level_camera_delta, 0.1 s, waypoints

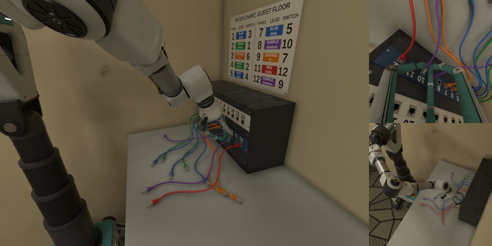R 141 346 626, 39 86 34, -51 -10 85, 6, tips 0 -20 198, 5 2 200, -3 2 199. Base. Camera 1262, -3 40 92, 100 6 0

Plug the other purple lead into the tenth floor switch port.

R503494506498516512509t500511497i480489491m516491493 B500501500
